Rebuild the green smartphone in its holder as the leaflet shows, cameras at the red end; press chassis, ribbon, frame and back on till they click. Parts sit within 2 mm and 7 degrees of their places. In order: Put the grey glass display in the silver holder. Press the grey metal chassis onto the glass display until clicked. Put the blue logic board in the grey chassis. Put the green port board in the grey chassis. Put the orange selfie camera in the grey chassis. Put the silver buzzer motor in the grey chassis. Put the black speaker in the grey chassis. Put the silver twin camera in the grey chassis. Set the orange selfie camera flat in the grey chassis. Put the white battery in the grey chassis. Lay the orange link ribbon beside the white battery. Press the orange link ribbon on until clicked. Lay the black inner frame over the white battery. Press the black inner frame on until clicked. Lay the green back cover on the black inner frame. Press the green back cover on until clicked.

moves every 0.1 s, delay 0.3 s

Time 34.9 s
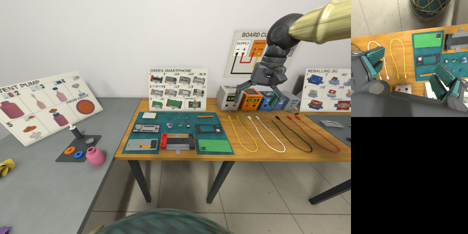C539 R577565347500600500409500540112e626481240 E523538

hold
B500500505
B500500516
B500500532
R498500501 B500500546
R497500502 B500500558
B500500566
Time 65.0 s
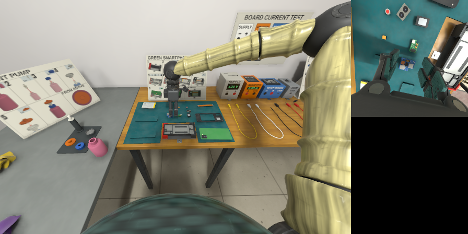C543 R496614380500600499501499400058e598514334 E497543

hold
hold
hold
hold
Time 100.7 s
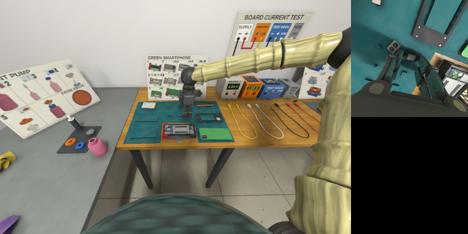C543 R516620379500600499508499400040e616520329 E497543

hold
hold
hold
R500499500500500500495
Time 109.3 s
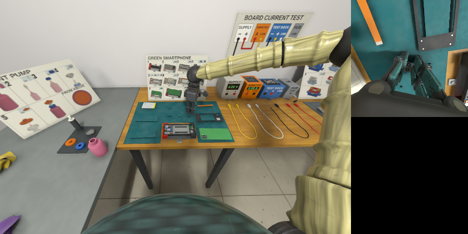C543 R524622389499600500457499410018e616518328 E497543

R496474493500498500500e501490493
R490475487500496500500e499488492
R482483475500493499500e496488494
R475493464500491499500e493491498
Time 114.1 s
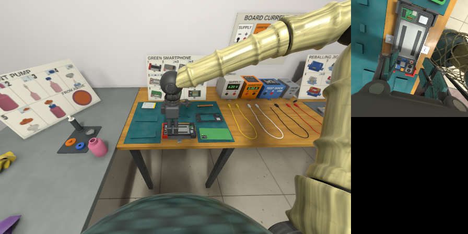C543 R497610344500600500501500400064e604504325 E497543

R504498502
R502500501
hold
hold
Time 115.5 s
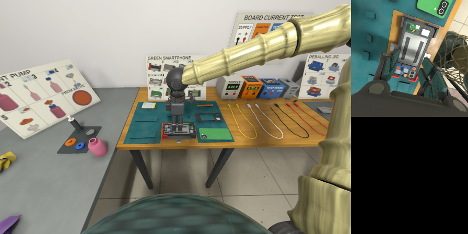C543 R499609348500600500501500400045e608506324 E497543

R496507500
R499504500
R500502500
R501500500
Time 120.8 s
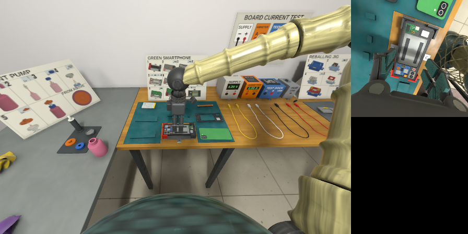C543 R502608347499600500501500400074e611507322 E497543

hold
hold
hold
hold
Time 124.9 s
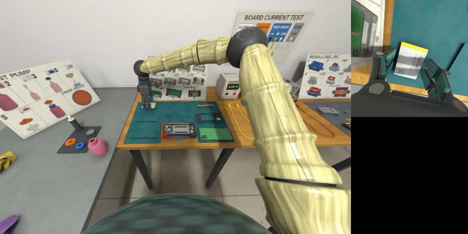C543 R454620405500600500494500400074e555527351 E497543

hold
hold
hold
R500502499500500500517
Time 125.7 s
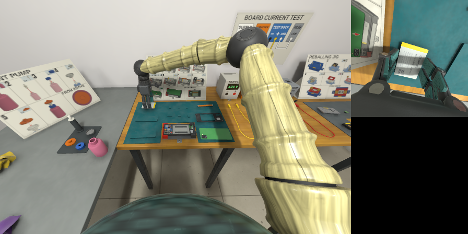C543 R454620405500600500494500400071e555527351 E497543

R500501500
hold
hold
hold
hold
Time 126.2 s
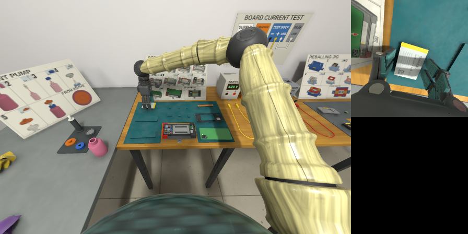C543 R454621405500600500494500400074e555527351 E497543

R499500500500500500482
hold
hold
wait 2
R500499500500500500494
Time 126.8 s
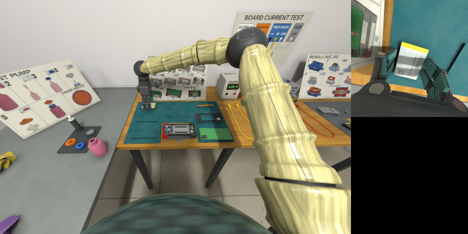C543 R454621405500600500494500400061e555527351 E497543

hold
hold
hold
R500490499e503498499
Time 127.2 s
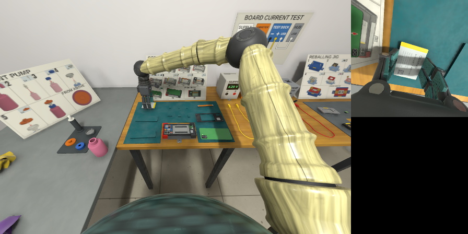C543 R454621405500600500494500400061e555527351 E497543

R501480499500501500500e505493497
R505474495500508500500e507485493
R510475489500517500500e510478489
R517483481500528500500e516473486
R523492474499538500500e519471483
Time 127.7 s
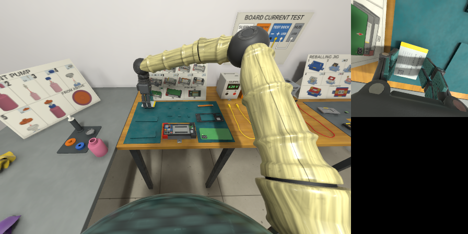C543 R454617405500600500493500400061e556526350 E497543

R526498472499543500500e518470481
R527500472499544499500e516469479
R526500471499544499500e513468478
R526500471499544500500e511468476
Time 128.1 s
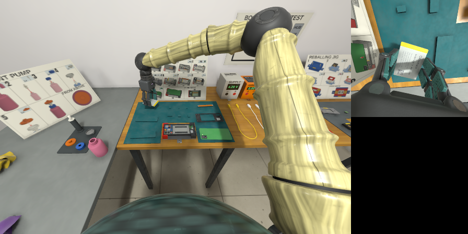C543 R461610397499600500455500411061e562514344 E497543

R527499472499544500500e509467473
R527499472499543499500e506468472
R526499471499543499500e503468470
R525499471500544499500e500467468
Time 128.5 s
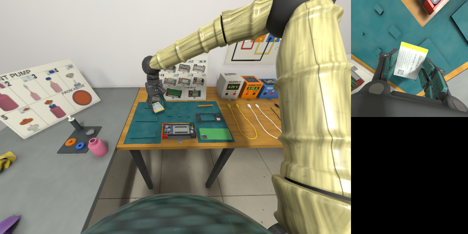C543 R472610385499600500409500458061e568500334 E497543

R526499471500544500500e498468467
R526499472499544500500e495468465
R526499472499544500500e491470464
R526499472500543499500e489471463
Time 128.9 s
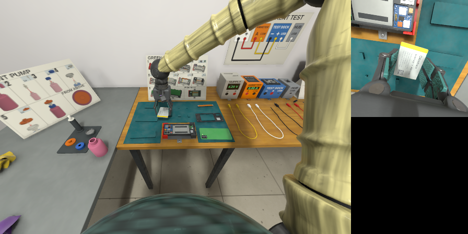C543 R484610372500600500403500523061e570486321 E497543

R526500471500543499500e486472462
R525500472499543499500e484475463
R522501476499538500500e484480468
R518504480500531500500e484485475
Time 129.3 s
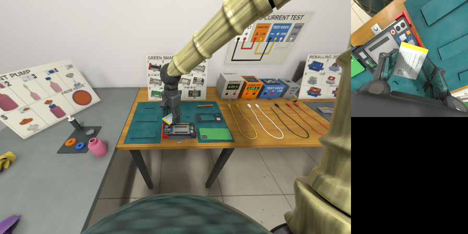C543 R495610360499600500437500578061e567472305 E497543

R512507487500520499500
R506508494500511499500
R502507498
R501505499
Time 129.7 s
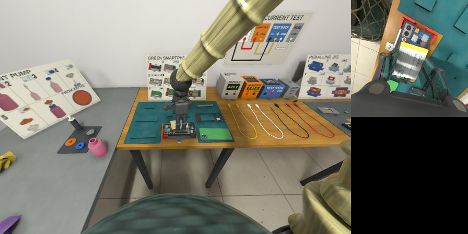C543 R504611349499600500490500599061e560463291 E497543

hold
hold
hold
hold
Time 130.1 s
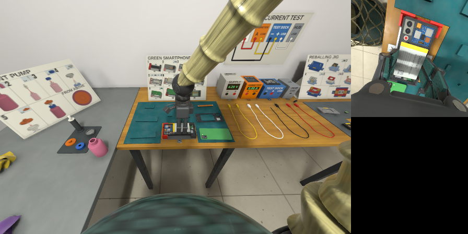C543 R506614347500600500499500600061e556463290 E497543

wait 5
R499502500
R499504500
R499504500
R499502500
hold
hold
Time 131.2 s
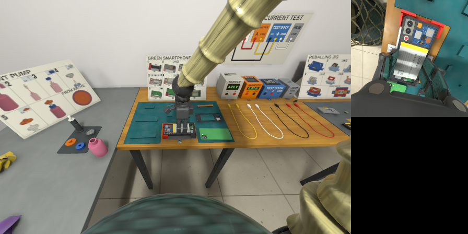C543 R506615347500600500499500600061e556463291 E497543

hold
R500500500500500500510
R500500500500500500507
hold
hold
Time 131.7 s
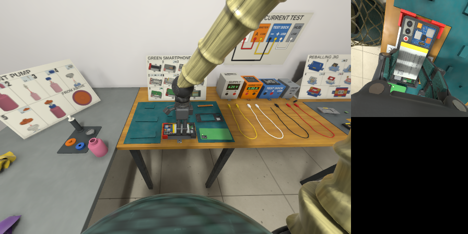C543 R506615347500600500499500600061e555463291 E497543

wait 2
R498491500
R496484500500500500505
R494483499e508497492
R494488499500500500503e506498495
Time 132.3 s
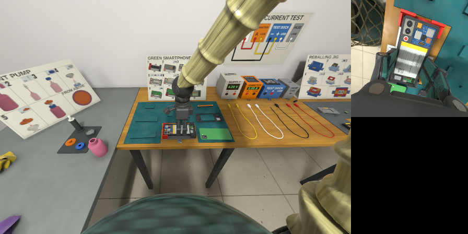C543 R506615347500600500499500600068e555463291 E497543

R495493500e502499496
R497496500e500499498
R498498500
hold
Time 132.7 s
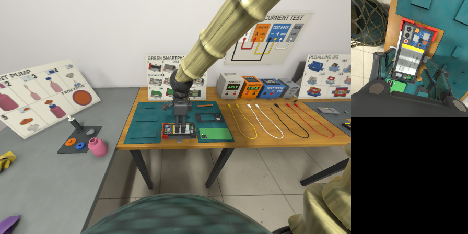C543 R504609347500600500499500600074e558462288 E497543

hold
hold
hold
hold
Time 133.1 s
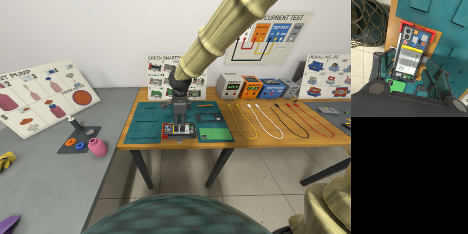C543 R503608347500600500499500600074e557461287 E497543

hold
R507500507500499500497
R514501516500499500492
R523502527
R529502535500499500494
R533502539500498500500e526513520
R534502541500498500493e527515520
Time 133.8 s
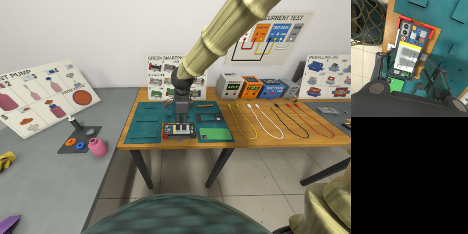C543 R506608350500600500498500600066e560462289 E497543

R535503541e524515519
R534503541501499499494e522515517
R534502541501498499500
R534502541501498500494
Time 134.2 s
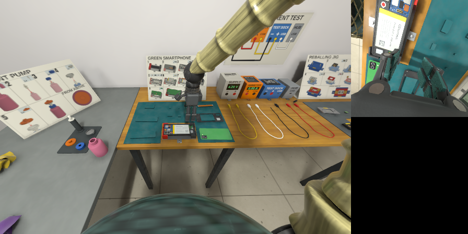C543 R520609366499600499496501600053e570468297 E497543

R534502541
R534503539500499499495e519518518
R531503537500498499500e518519517
R527504532e514517514
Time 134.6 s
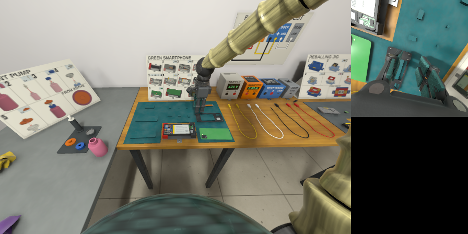C543 R535610384499600499494501600041e581475305 E497543

R518506522
R510507513
R503506505
R500504501
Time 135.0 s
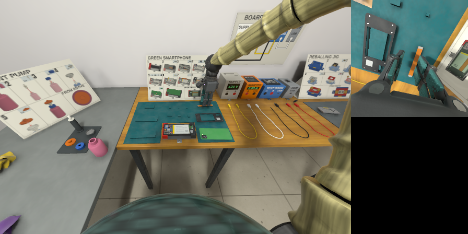C543 R549612400500600499492501600036e588483312 E497543

hold
hold
hold
R500500500
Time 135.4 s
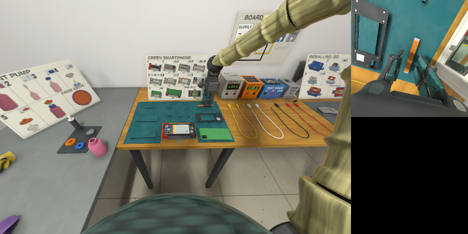C543 R551615403500600499492501600036e589485314 E497543

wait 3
R497506500501500500492
R495512501
R496513501
R499510501
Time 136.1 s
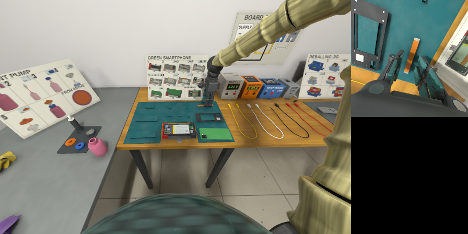C543 R552615403500600499492501600036e589485315 E497543

R500506500
R500503500
R499502500
hold
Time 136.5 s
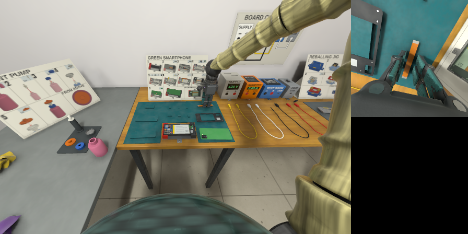C543 R550620404500600500492500600028e587487317 E497543

hold
R500499500500500500482
hold
hold
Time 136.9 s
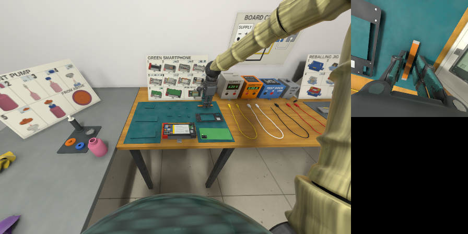C543 R550621404500600500492500600028e587487318 E497543

hold
hold
R500500499500500500496
hold
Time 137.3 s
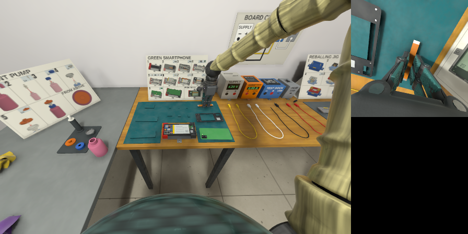C543 R550621404500600500492500600013e587487318 E497543

R499499500
hold
hold
R500500500
R500495500e504499498
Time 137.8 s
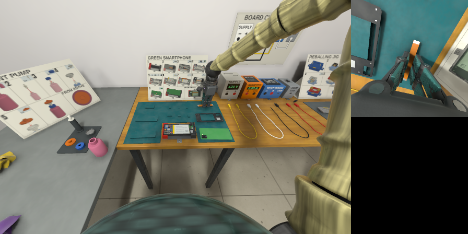C543 R550621404500600500492500600013e587487318 E497543

R500486500e505496494
R497479495e501490489
R490476488e497486485
R482481478500501500500e492483483
R474490469e487482484
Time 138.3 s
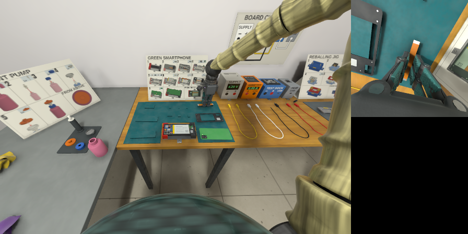C543 R550618404500600500492500600013e588487316 E497543

R470498463499502500500e483483485
R468500462e481484485
R468500461500501500500e481484485
R468500461500501500500e481484485
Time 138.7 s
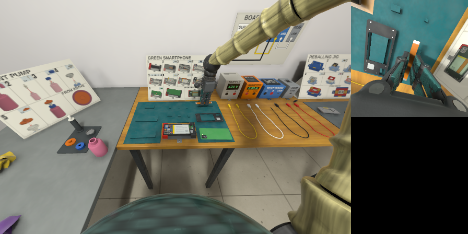C543 R543611395500600501493499600013e585479309 E497543

R468500461499502500500e479486485
R468500462e479487485
R468500461499501501500e479487485
R468499461500502501500e478487484
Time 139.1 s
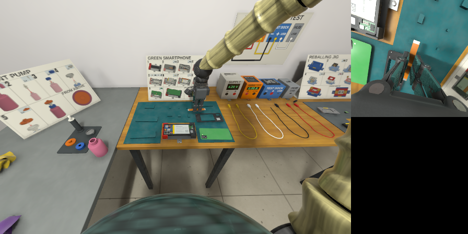C543 R529611378501600501495499600013e575472303 E497543

R470500464e479490486
R473501469499501500500e482492488
R480503476e486496493
R487504485e491498497
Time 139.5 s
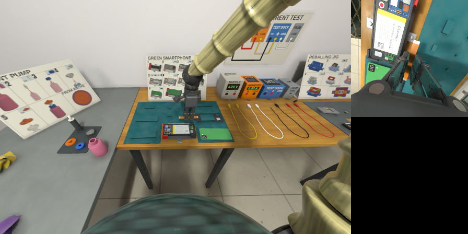C543 R515611362500600500498500600013e565466295 E497543

R493505492e496500501
R497504498
R500503500
R500501500
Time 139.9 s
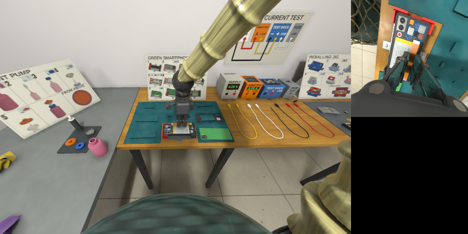C543 R506612351501600500499500600013e557463291 E497543

hold
hold
hold
hold
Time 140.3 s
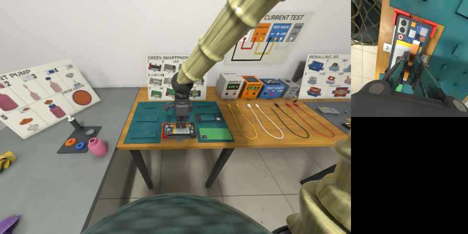C543 R506613350500600500499500600013e557464292 E497543

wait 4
R500502500
R500504500
R500504500
R500502500
hold
hold
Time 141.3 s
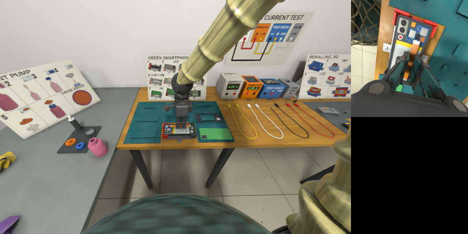C543 R506614350500600500499500600013e556464293 E497543

R500500500500501500500
hold
hold
R500500500500500500510
R500500500500500500507
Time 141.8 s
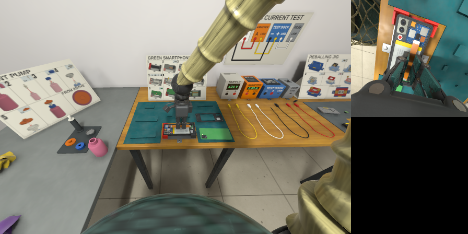C543 R506615350500600500499500600013e556464293 E497543

hold
hold
hold
hold
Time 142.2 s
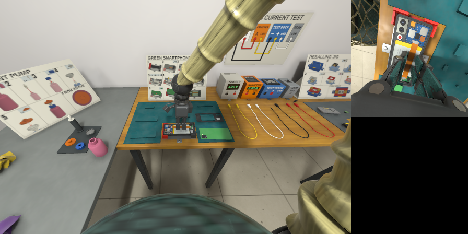C543 R506615351500600500499500600021e556464293 E497543

R500498499
R500497499
R500497500
R499498500
hold
R500499500
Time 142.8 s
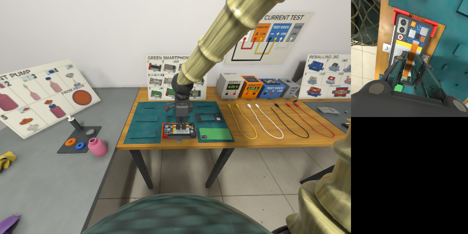C543 R506614350500600500499500600020e556464293 E497543

R500499500500500500486
hold
hold
hold
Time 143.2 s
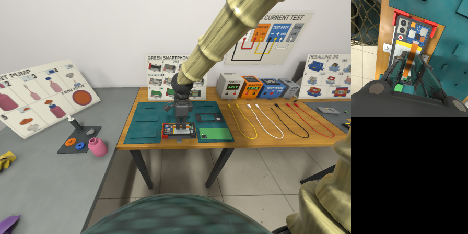C543 R506614350500600500499500600020e556464292 E497543

R500501500
R500503500
R500505500
R500506500
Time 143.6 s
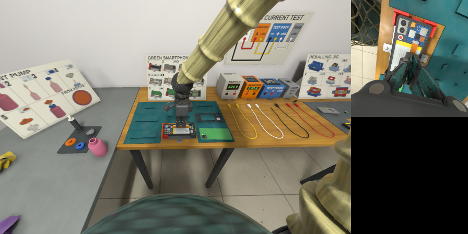C543 R506614350500600500499500600002e556464292 E497543

R500507499
R500507499
R500509500
R500511500500500500497
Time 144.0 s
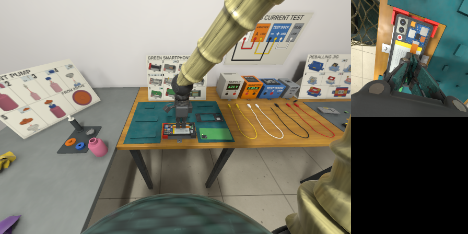C543 R506615351500600500499500600000e555464293 E497543

hold
R500511500
hold
hold
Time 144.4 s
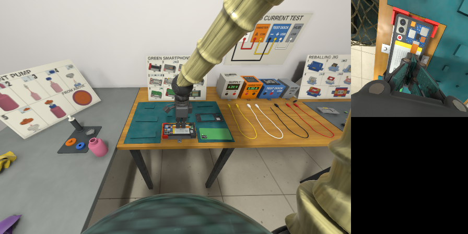C543 R505616351500600500499500600000e555464294 E497543

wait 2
R500503499
R500495499500500500540e505498497
R498487496500500500540e508495492
R495480492500500500540
R494484492500500500540
